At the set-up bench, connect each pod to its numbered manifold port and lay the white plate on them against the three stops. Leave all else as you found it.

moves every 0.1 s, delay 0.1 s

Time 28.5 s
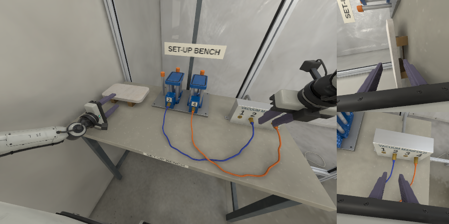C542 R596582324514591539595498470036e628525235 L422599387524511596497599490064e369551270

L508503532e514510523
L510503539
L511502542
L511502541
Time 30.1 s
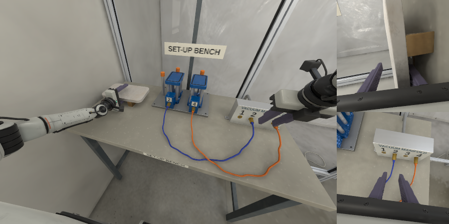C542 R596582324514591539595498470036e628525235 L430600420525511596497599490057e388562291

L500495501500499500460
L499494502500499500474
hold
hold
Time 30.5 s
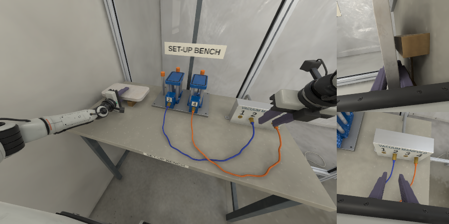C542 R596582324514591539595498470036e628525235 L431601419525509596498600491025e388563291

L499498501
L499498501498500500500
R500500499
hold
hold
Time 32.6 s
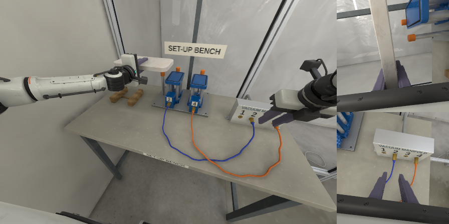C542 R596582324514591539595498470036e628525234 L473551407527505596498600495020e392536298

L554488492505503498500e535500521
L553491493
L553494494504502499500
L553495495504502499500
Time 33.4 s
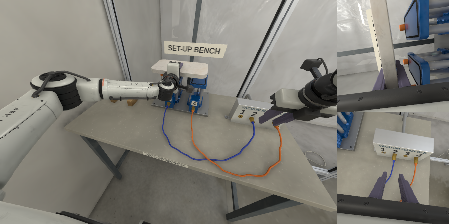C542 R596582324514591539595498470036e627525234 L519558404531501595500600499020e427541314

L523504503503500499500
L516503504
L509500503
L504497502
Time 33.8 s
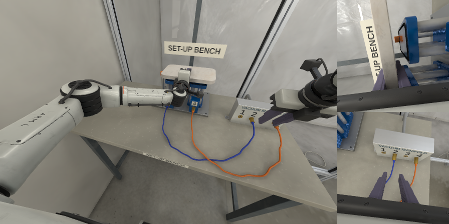C542 R596582324514591539595498470036e627525234 L530565405531501595500600499020e440547314

L500493501e506499501
hold
hold
hold
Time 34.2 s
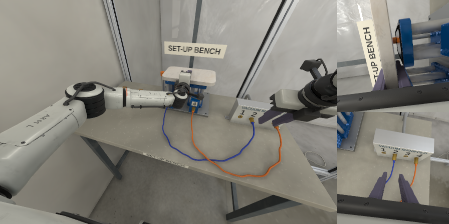C542 R596582324514591539595498470036e627525234 L530567406531501595500600499020e442548314

L498489501
L496493503
L493495506
L493495506502500500500
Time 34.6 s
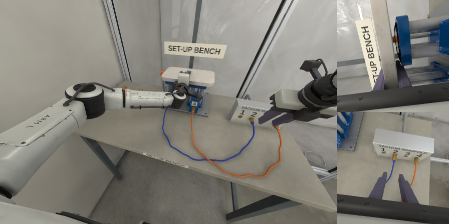C542 R596582324514591539595498470036e627525234 L529569407531501595500600499020e441549314

L493494507
L494495507
L494497509
L493498511
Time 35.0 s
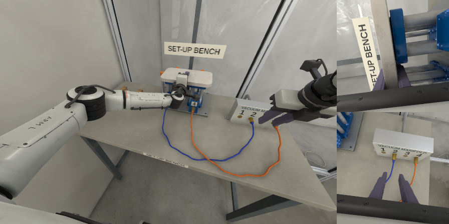C542 R596582324514591539595498470036e627525235 L528571410531500595500600500020e441551314

L494499512
L494499513
hold
hold
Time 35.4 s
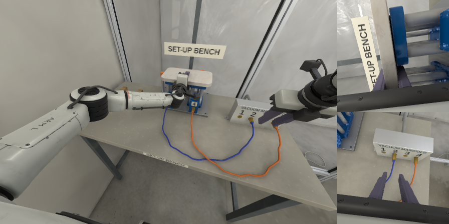C542 R596582324514591540595498470036e627525235 L529571412532500595500600500020e443551315

hold
L491501508
L491503507
L490503507
L490503508
L490503509
L491503510
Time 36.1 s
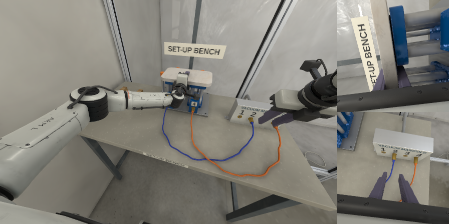C542 R596582324514591540595498470036e627525235 L529571412531500595500600500020e443551315

hold
hold
L499498501500500500500
hold
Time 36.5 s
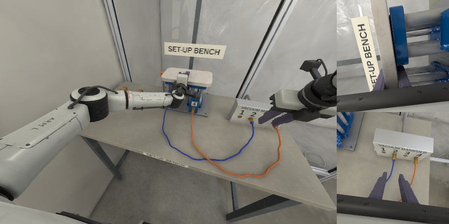C542 R596582324514591540595498470036e627525235 L529571412532500595500600500020e443551315

hold
hold
L500496499
hold
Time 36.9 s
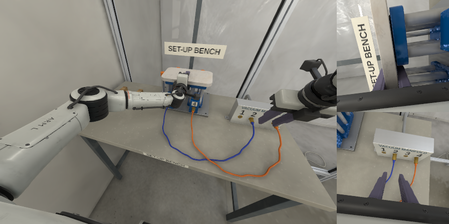C542 R596582324514591539595498470036e627525235 L529571412532500595500600500020e443551314

hold
hold
hold
L500499499500500500538
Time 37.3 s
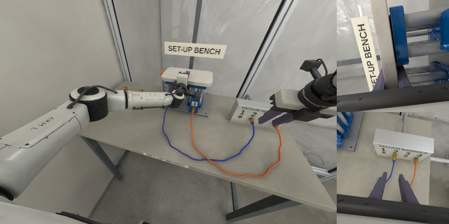C542 R596582324514591539595498470036e627525234 L529571412532500595500600500020e443551314

hold
hold
hold
hold
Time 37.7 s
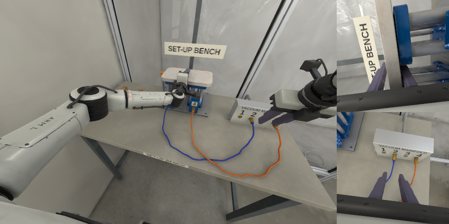C542 R596582324514591539595498470036e628525235 L529569412531499595500600501047e443551314

hold
L500504499
L495504494501499500500
L490504485
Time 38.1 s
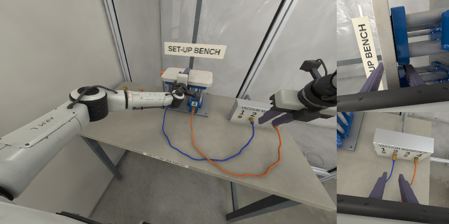C542 R596582324514591539595498470036e628525235 L529570412531500595500600500058e443551314

L487502467
L485500451e469498499
L484499444e470497498
L483499445e474499497
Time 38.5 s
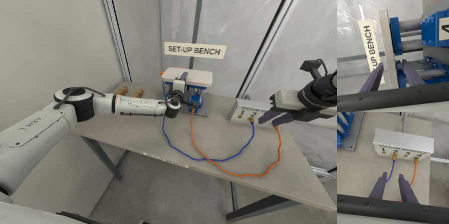C542 R596582324514591539595498470036e628525235 L523571395531499595500600501058e433552314

L484499452
L487498460
L491499470
L494500480
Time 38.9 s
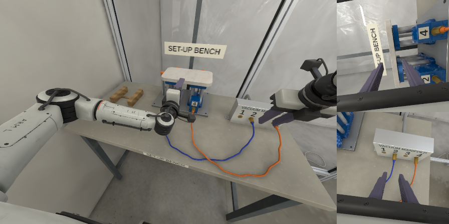C542 R596582324514591539595498470036e628525235 L516570375531499595500600501058e423552313

L497500491
L500500497
hold
hold
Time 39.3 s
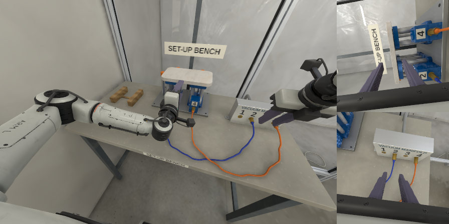C542 R596582324514591539595498470036e628525235 L515570371531499595500600501058e421552312

hold
hold
hold
hold
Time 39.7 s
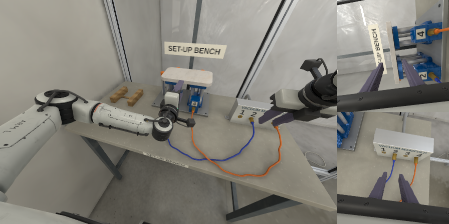C542 R596582324514591539595498470036e628525235 L515570371531499595500600501058e421553312

hold
hold
hold
hold
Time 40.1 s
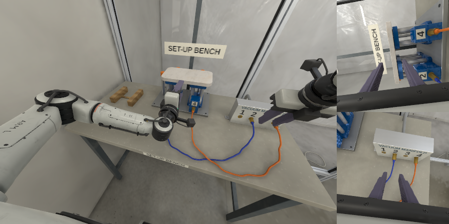C542 R596582324514591539595498470036e628525235 L515570371531499595500600501058e421553312

done
